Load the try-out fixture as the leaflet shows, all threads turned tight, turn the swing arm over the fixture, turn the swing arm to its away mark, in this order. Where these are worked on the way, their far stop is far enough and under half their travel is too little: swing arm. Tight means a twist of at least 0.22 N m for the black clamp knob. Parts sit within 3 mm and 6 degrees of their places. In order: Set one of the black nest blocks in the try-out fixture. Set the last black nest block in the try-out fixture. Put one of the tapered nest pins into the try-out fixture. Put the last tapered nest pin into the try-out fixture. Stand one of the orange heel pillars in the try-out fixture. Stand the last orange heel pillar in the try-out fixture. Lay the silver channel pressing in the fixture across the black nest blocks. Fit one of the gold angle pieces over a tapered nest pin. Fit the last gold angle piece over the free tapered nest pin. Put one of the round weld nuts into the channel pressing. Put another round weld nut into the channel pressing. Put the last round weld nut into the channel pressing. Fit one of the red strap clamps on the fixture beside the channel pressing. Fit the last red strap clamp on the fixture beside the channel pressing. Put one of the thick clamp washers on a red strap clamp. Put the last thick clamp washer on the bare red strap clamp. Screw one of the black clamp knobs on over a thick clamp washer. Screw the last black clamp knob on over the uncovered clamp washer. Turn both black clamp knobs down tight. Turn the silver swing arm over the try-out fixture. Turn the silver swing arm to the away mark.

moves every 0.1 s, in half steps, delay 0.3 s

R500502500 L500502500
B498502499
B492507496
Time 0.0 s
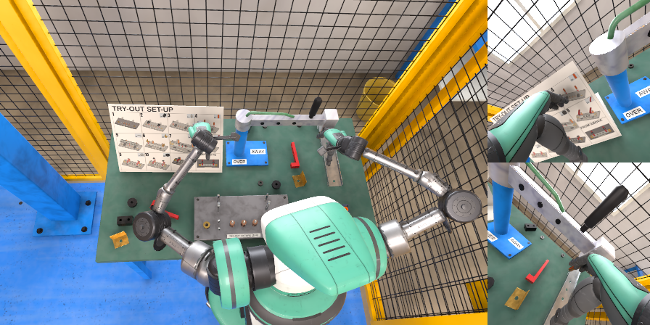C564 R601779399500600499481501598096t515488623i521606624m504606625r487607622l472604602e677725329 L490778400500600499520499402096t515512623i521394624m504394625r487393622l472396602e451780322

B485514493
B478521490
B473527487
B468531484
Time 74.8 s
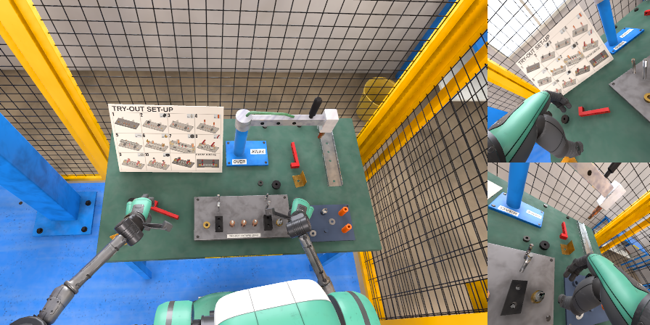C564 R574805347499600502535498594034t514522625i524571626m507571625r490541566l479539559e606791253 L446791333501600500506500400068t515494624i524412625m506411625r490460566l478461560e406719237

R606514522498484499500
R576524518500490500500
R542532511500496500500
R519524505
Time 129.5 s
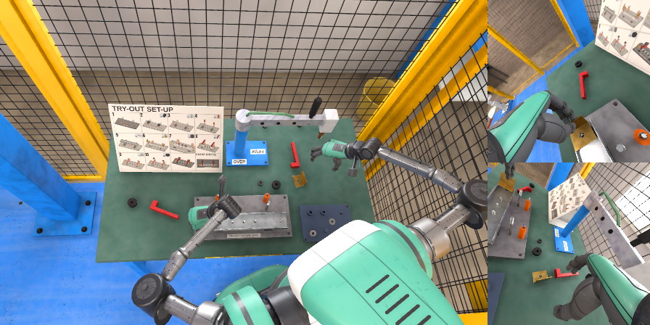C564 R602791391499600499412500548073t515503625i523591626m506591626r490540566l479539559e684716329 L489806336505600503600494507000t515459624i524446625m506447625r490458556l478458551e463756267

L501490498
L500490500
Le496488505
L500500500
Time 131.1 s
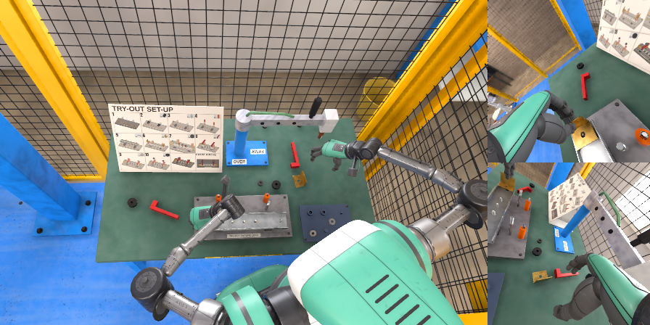C564 R602791391499600499412500548073t515503625i523591626m506591626r490540566l479539559e684716329 L489806336501600502600499507000t515459624i524447625m507446625r490457556l478458551e462752270

hold
L500510500
L500518500
L500518500
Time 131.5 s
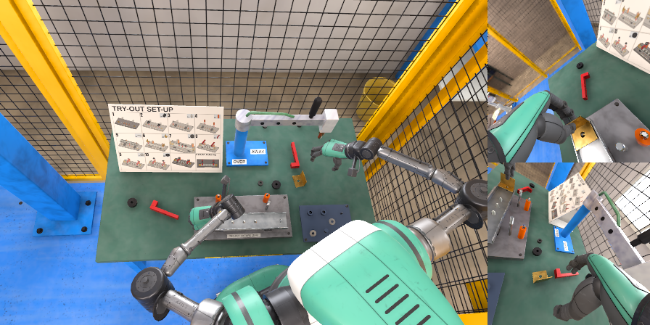C564 R602791391499600499412500548073t515503625i523591626m506591626r490540566l479539559e684716329 L489806336501600502600499507000t515459624i524447625m507446625r490457556l478458551e463752270

L500512500t501492497i499504498m499504498
Lt500497499i500501499m500501499
L501504498t500501500i500499500m500499500
Lt500501500i500499500m500499500
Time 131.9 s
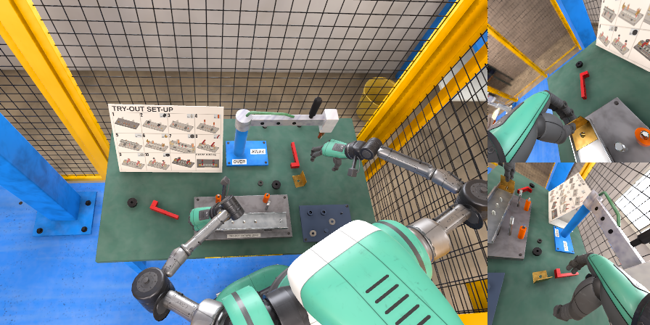C564 R602791391499600499412500548073t515503625i523591626m506591626r490540566l479539559e684716329 L489809336501600502600499507000t515459624i524447625m507446625r490457556l478458551e463753270

Lt500502500i500498500m500498500
Lt500502500i500497500m500497500
Lt500502500
Lm500497500r500501501l500501501
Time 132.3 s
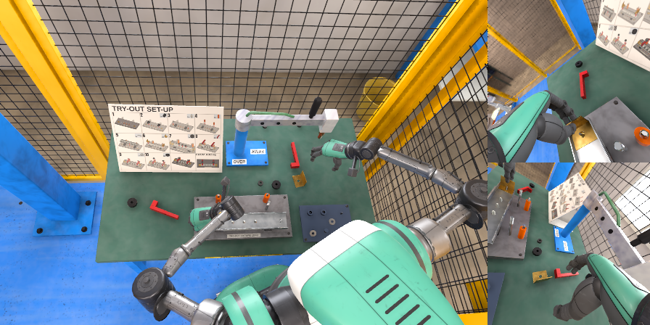C564 R602791391499600499412500548073t515503625i523591626m506591626r490540566l479539559e684716329 L489810336501600502600499507002t515461624i524445625m507445625r490457556l478458551e463754270

Lt500502500i500499500r500501502
Lr500502506l501502505
Lr500501504l500501504
Lr500503504l501501506
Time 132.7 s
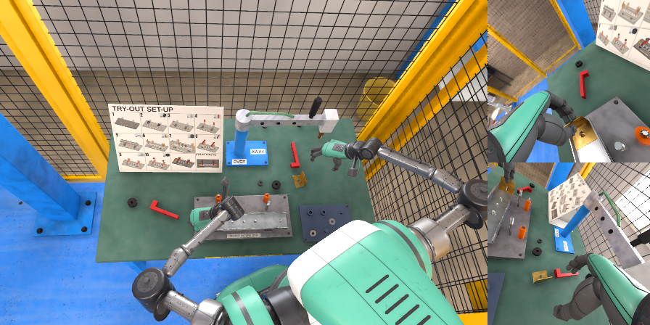C564 R602791391499600499412500548073t515503625i523591626m506591626r490540566l479539559e684716329 L489810336501600502600499507007t515463624i524442625m507442625r490458556l478459551e463754270

Li499499500r500502503
R497506500500496500500t500501500i500498500m500498500 L500498500t500503500i499497500m500498500r500501503l501501503
R487526500501478498500t500507500i500492500m500492500 L498478499500502500500
R474550500500458497500t500511500i500489500m500488500 L493458497500506500500r500499501l500500501e485474496
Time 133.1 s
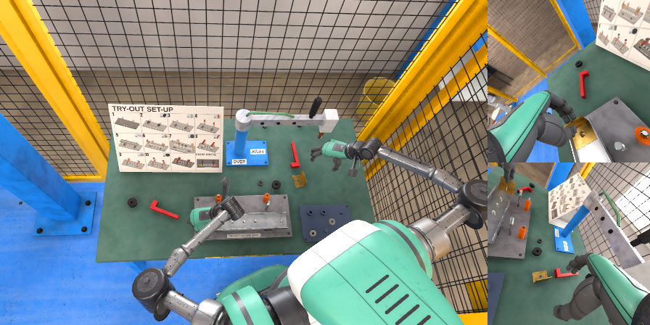C564 R602791391499600499412500548073t515503625i523591626m506591626r490540566l479539559e684716329 L489810336501600502600499507008t515465624i524442625m507441625r490460561l478460556e463754270

R467558499500448497500t500510500i500489500m500488500 L472454490500518500500r500499501e469458472
R464558497500446500500t499510500i500489500m500487500 L447458480499532502500r500499501
R465558495500446500500t499509500i500488500m500487500 L423464465497540500500r500499502
R468560495500446500500t500509500i500488500m500488500 L411470454498540499500
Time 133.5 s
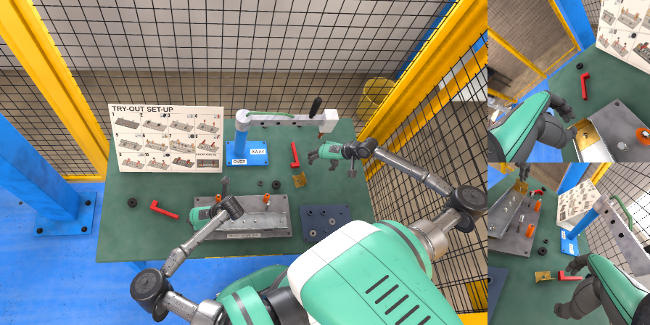C564 R599796391500600499405500532060t516509625i523584626m506584626r490540566l479539559e683732330 L489805335501600502600499505013t515467624i523439625m507439625r490461564l479461559e462751269

R477556497500454500500t500510500i500494500m500494500 L407472450498540499500
R488548498502466501500t500503499m500498499 L411474451498540499500
R497530500502480501500t501508498i500494499m500495498r500500499l500500499 L426478458499534502500
Rt500502500i500498500m500499500r499500500l500499500 L443484466499526502500
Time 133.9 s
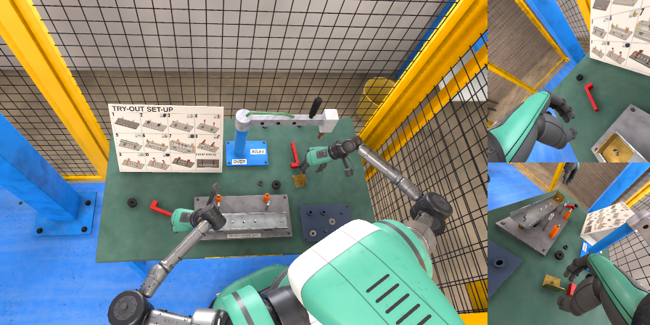C564 R591810390499600499401499486030t515522625i523568626m506566626r490540566l479539559e668756335 L471795327501600501597499474014t515467624i523439625m507439625r490459566l479461559e451736244

R502504501t500506499i500497499m500497499r500500499 L467492481499514502500
R502502501500500500500t501514496i499494498m500494498r500501498l500500498
Rt499500500i501500500m500501500r500500501l501500500
R499502502t500496501i501502501
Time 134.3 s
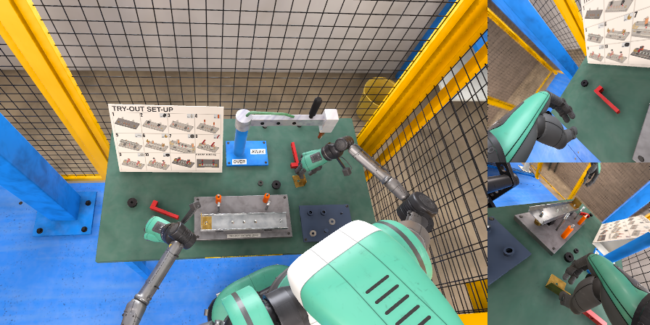C564 R590814390499600500403499474020t516528624i523563625m506563625r490540565l479539559e665758336 L457791319501600499589499454014t515467624i523439625m507439625r490459566l479461559e451728228

hold
Rt500497501l500500501
Ri500501500
hold
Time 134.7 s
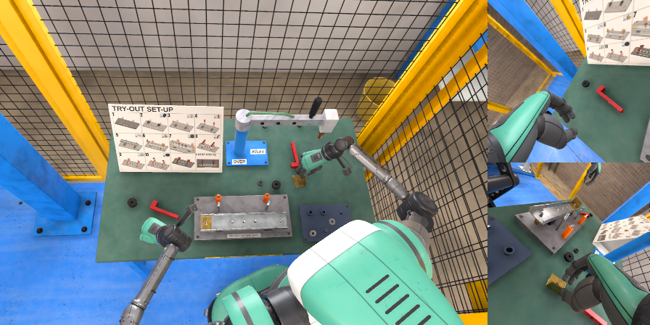C564 R590815391499600500403499474016t515532623i524563625m506563625r490540566l479539559e665758336 L456791319500600499588499452014t515467624i523439625m507439625r490459566l479461559e451727226

R500512500
R500532500
R500540500t500501500
R501532498500498500500t500505499i499498500m500498500r500500499l500500499
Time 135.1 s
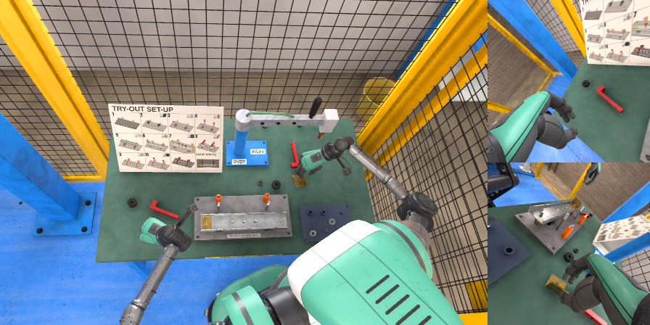C564 R590814391499600500403499474021t515529624i524564625m506564625r490540566l479539560e665758336 L456791318500600499588500452014t515467624i523439625m507439625r490459566l479461559e451727226

R501518498t500502500i500498500l500501500
R500508500t500502500i500499500m500499500
Rt500506499i500497499m500498499r500500499l501500499
Rt500499500i500499500m500501500r500500501l501500500
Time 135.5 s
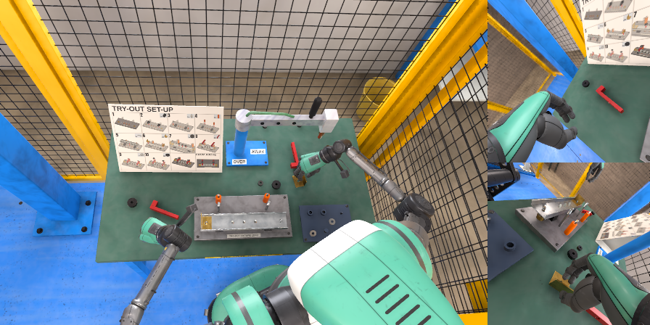C564 R590821391499600500404499473017t515531624i524564625m506563625r490540566l479539559e664761335 L456791319500600499588500452014t515467624i523439625m507439625r490459566l479461559e451727226

Rt500503499i500498499m500498499r500501500l500500499
Rt500499501i500500501m500499501r500500501l500500501
Rt500502501i500496501m500497501
Rt500502501m500497501
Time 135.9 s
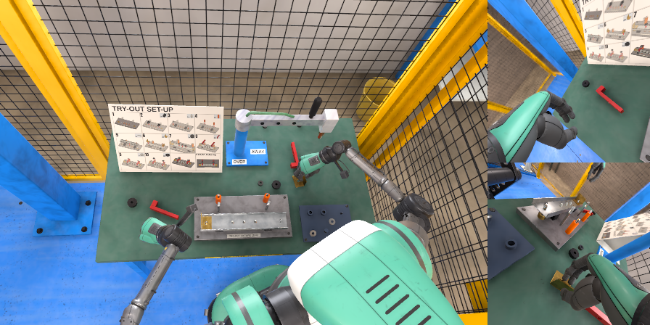C564 R590822391499600500404499473014t515533624i524561625m506562624r490540566l479539559e663761335 L456791319500600499588500452014t515467624i523439625m507439625r490459566l479461559e451727226

Rt500504500i500494500m500495500
Rt500505500i500493499m500495500
Rt500505500i500493500m500495500
Rt500504500m500495500
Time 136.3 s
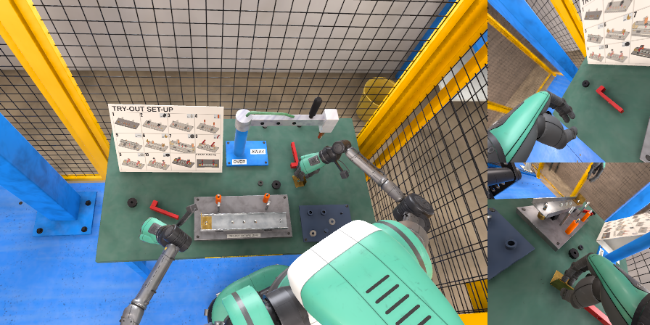C564 R590822391499600500404499473008t515535625i524558626m506559625r490540566l479539560e663761335 L456791319500600499588500452014t515467624i523439625m507439625r490459566l479461559e451727226

Rt500502499i499498499m500499499
Rt500507497i498496497m500498498r500501498l500500498
Rt501513495i498495497m499496497r500500497
Rt502514495r500500497l501500497
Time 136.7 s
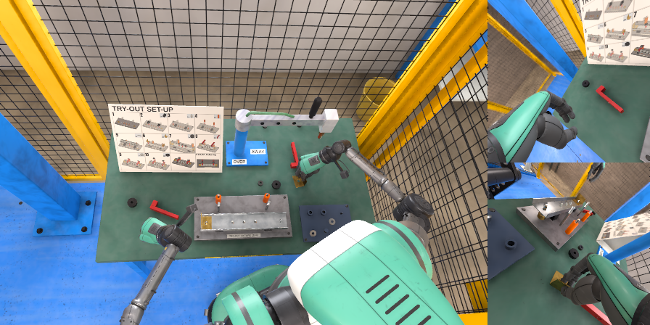C564 R590821391499600500404499473000t515538625i524553627m506554626r490540566l479539560e663761335 L456791319500600499588500452014t515467624i523439625m507439625r490459566l479461559e451727226

Ri499494498m499494498r500500497
R497488495r500500497l501501497
R494464488499502502500i499493497r500500497
R485446465497506503500m500495497r500500497l500500498
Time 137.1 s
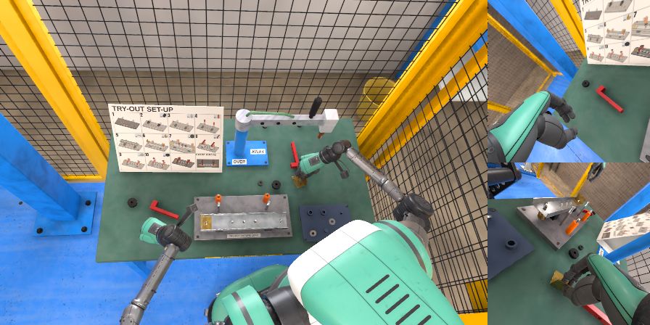C564 R590822391499600500404499473000t515540624i523553626m506554625r490540563l479539557e663761335 L456791319500600499588500452014t515467624i523439625m507439625r490459566l479461559e451727226

R469442434499510504500r500501497l500500498
R455446409501510508500
R448452399501508508500r500501497l500501498
R445458396499508507500
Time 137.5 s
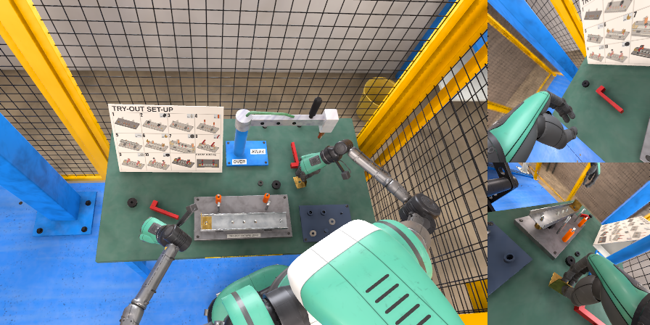C564 R586811383497600499403497477000t515540624i524553625m506554625r490540559l479540554e670757333 L456791319500600499588499452014t515467624i523439625m507439625r490459566l479461559e451727226

R447460395496508505500
R451468396495508503500r500501499l500501499
R456478399496510502500
R468496419499510502500
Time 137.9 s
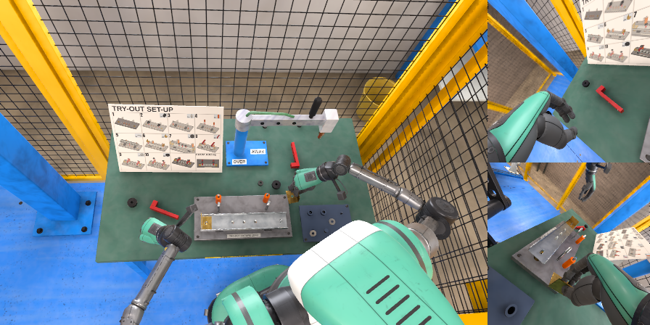C564 R576801359493600499402493484000t515540624i524553625m506554625r490541557l478541552e677750329 L456791318500600499588500452014t515467624i523439625m507439625r490459566l479461559e451727226

R479516450500510503500r499501499e502506494
R491524477
R496518492500504500500
R498508499500502500500
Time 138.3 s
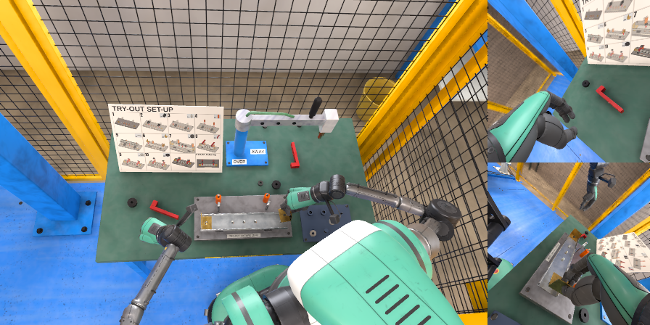C564 R569800342492600499401492492000t515540624i524553625m506554625r490542556l478542551e678751327 L456791318500600499588500452014t515467624i523439625m507439625r490459566l479461559e451728226

hold
hold
hold
R503506500501500506500
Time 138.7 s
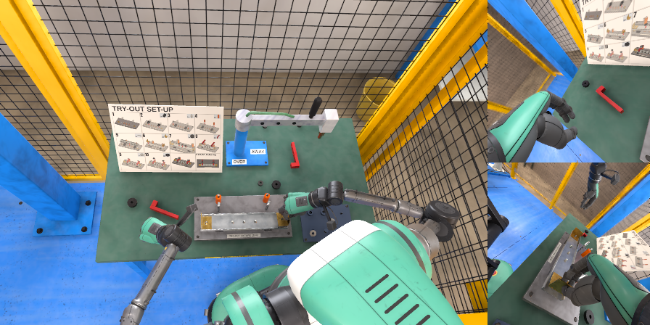C564 R568802341491600499401491493000t515540624i524553625m506554625r490542556l478542551e678752326 L456791319500600499588500452014t515467624i523439625m507439625r490459566l479461559e451728226

R504508498500502510500
R504510498500502510500
R503512500499502507500
R502514501499502504500
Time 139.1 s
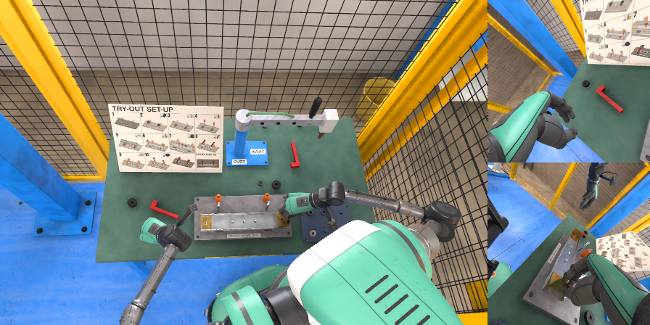C564 R568803341489599499401489493000t515540624i524553625m506554625r490542556l478542551e679751326 L456791319500600499588500452014t515467624i523439625m507439625r490459566l479461559e451728226

R500514500
hold
R500504500
hold
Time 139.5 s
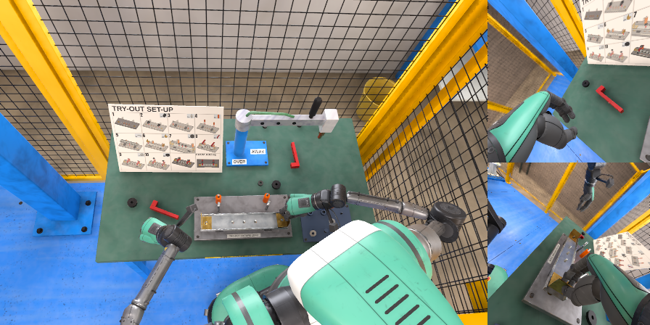C564 R568805341484599498401484495000t515540624i524553625m506554625r490542556l478542551e680749325 L456791319500600499588500452014t515467624i523439625m507439625r490459566l479461559e451728226

hold
R500512500
R498520499
R500518500
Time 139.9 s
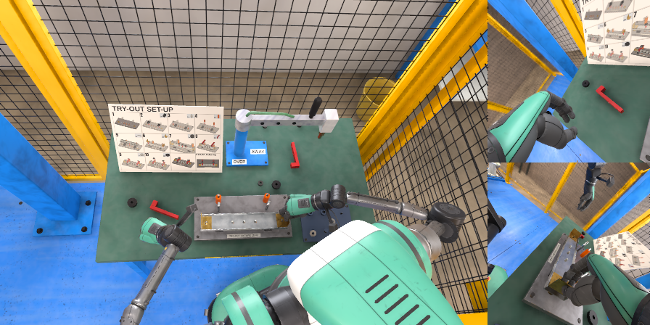C564 R568806341484599498401484495000t515540624i524553625m506554625r490542556l478542551e680749324 L456791319500600499588500452014t515467624i523439625m507439625r490459566l479461559e451728226

R500512500t502509497i498494498m500496498
Rt501503499i499498499m500499499
R500504500t500499500i500501500m500501500
Rt500499500i500501500m500501500
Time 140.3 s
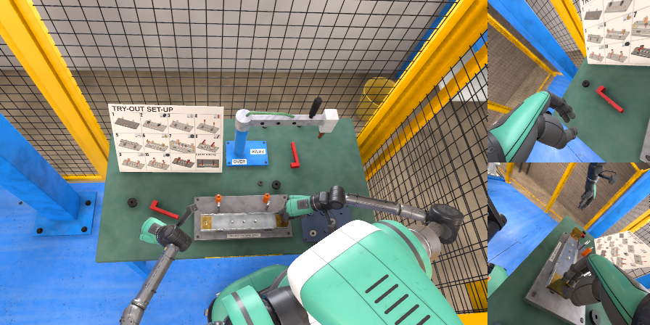C564 R568809341484599498401484495000t515540624i524553625m506554625r490542556l478542551e680751324 L456791319500600499588500452014t515467624i523439625m507439625r490459566l479461559e451728226

Rt500498500i500502500m500502500
Rt500498500i500502500m500502500
Rt500497500i500503500m500503500
Rt500498500i500504500r500499502l500499501
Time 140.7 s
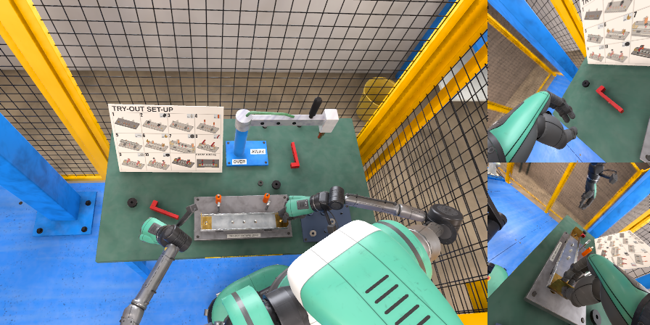C564 R568809341484599498401484495002t515539624i524554626m506555625r490542556l478542551e680751324 L456791319500600499588500452014t515467624i523439625m507439625r490459566l479461559e451728226

Rt500498500i500503500r500499504l501498503
Rl501497504
Rr500499506l501499505
hold
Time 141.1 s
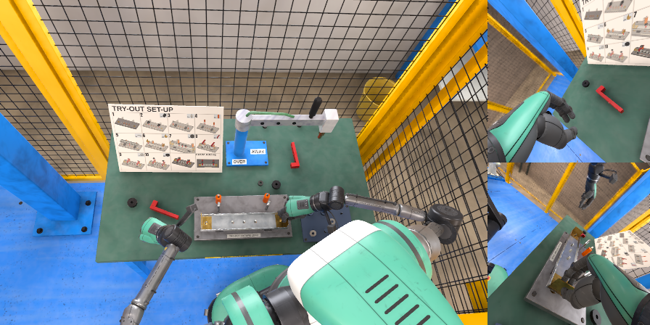C564 R568809341484599498401484495007t515536624i524558625m506558625r490542557l478541552e680751324 L456791319500600499588500452014t515467624i523439625m507439625r490459566l479461559e451728226

Rr500500503l500500503
Rr500500502
Rr500500502l500500502
R500498500t500496500i500503500m500503500
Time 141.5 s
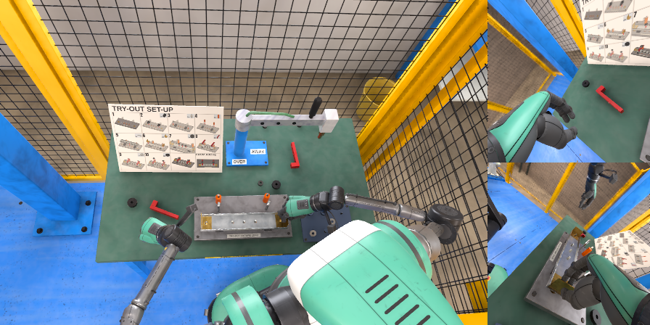C564 R568809341484599498401484495009t515535624i524559626m506559625r490541564l478539558e680751324 L456791319500600499588500452014t515467624i523439625m507439625r490459566l479461559e451728226

R500476503t500491500i500508500m500509500r500500502
R496458512t500487500i500513500m500513500
R486462543498500499500
R475476575497502497500
R465492600498502496500
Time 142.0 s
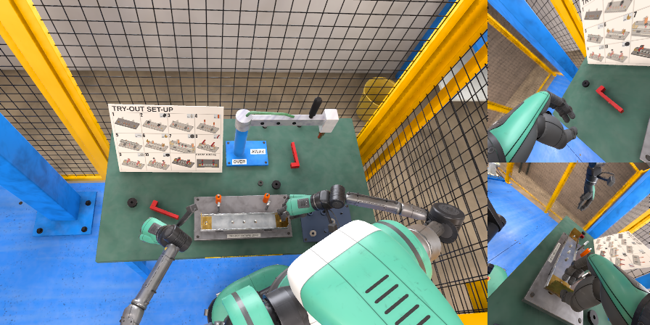C564 R568805342484599499401484495020t515530624i524564625m506564625r490541566l478539559e680750324 L456791319500600499588500452014t515467624i523439625m507439625r490459566l479461559e451728226

R457504610499500494500
R449526603501500493500
R445548592503500490500
R444566581506498487500
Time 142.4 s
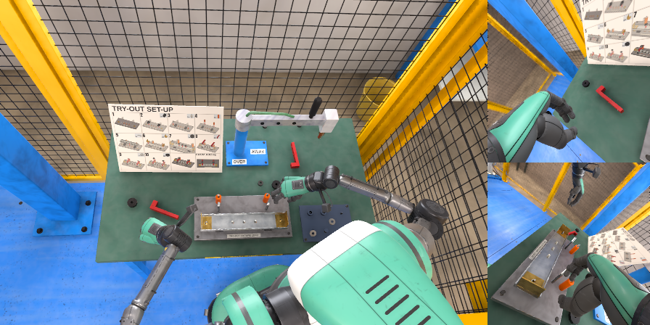C564 R562801359486599497401486496036t515522624i524572626m506572625r490541566l478539559e672757330 L456791318500600499588500452014t515467624i523439625m507439625r490459566l479461559e451728226

R445574571506498487500
R461572551503498490500
R482562529502496494500
R494540513503496497500
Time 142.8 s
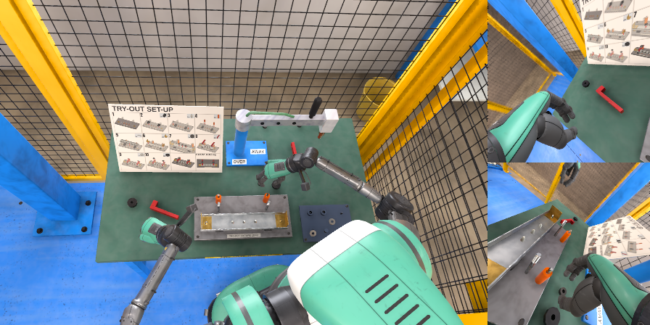C564 R548813380496600499400496493036t515521624i524573626m506572625r490541566l478539559e646769341 L456791319500600499588500452014t515467624i523439625m507439625r490459566l479461559e451728226

R499518504
hold
hold
hold
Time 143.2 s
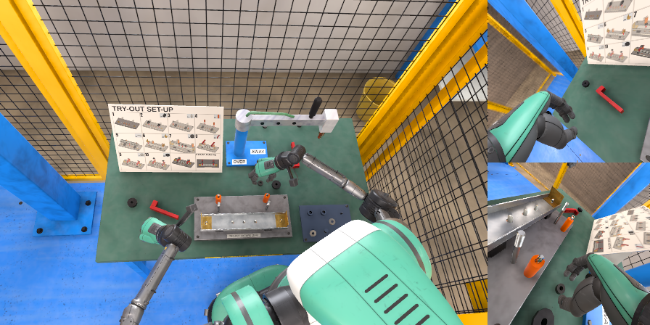C564 R545821384499600499400499491036t515522624i524573626m506572625r490541566l478539559e639771342 L456791319500600499588500452014t515467624i523439625m507439625r490459566l479461559e451728226

R502522501
R502538501500502500500t500502500i500497500m500497500
R501534498t501503500i499498500m500499500r500500499
R501522498t501507499i499496499m500497499r500500498l501500498
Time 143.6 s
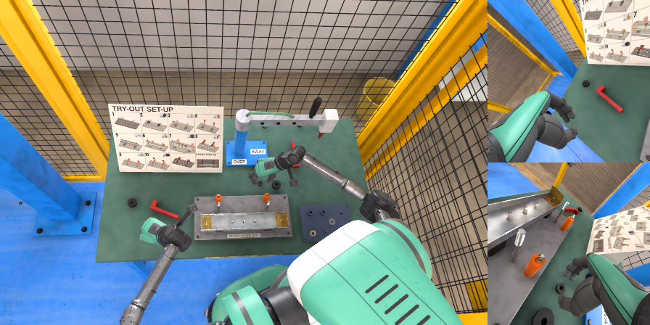C564 R545822384499600500400499491036t515522624i524573626m506572625r490541566l478539559e639771342 L456791319500600499588500452014t515467624i523439625m507439625r490459566l479461559e451728226

R500512500t500499500i500499500m500499500r500499500l501500500
R500506500t500502500i500497500m500498500r500500499
Rt500506499i500496499m500496499r500500498l500500498
Rt501510498i500495499m500495499r500500497
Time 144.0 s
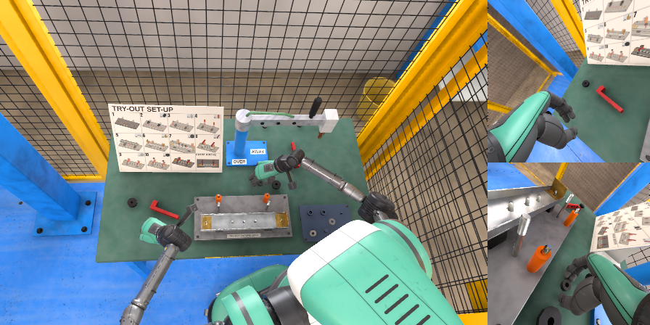C564 R546828385499600500400499492029t515526624i523569625m506570625r490540565l479539559e638772340 L456791319500600499588500452014t515467624i523439625m507439625r490459566l479461559e451728226

Rt501509498i500495499m500495499r500500497l501500497
Rt500506499i500496500r500500497l501501498
Rm500497500r500500497l501501498
Rt500504499i499496499m500496499l500500498
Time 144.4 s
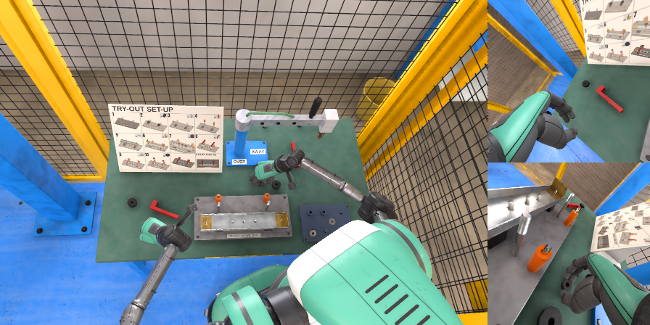C564 R546828385499600500400499492018t516532622i523565624m506565624r490540563l479539557e638772340 L456791319500600499588500452014t515467624i523439625m507439625r490459566l479461559e451728226

Rt500505499i499496499m500495499r500501497l500500498
Rt500506499l500500498
Rr500501497l500501498
Rt501507498i500496499r500501498l500501498
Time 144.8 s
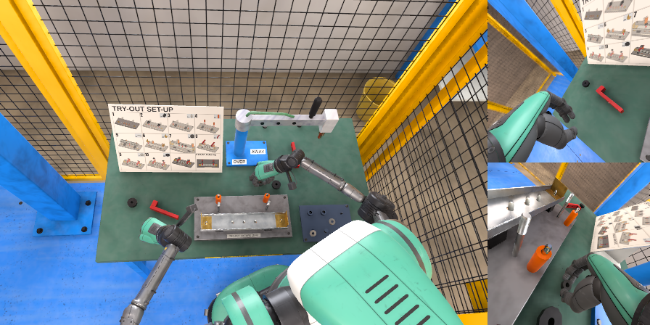C564 R546828385499600500400499492016t516533623i523563624m506564624r490540560l479540554e638772340 L456791319500600499588500452014t515467624i523439625m507439625r490459566l479461559e451728226

Rm500496499
Rt500508498r500501499l500501499
Rr500501499
hold
R500496500
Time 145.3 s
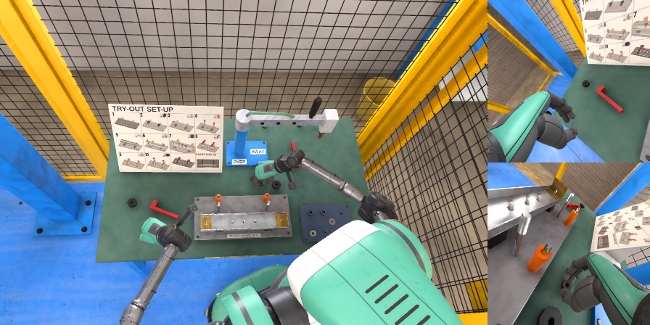C564 R546828385499600500400499492015t516533623i524562624m506563625r490542557l478542551e638772340 L456791319500600499588500452014t515467624i523439625m507439625r490459566l479461559e451728226

R498488499
R494476492
R487464481501502498500
R466454457500504497500
R444448429500504497500
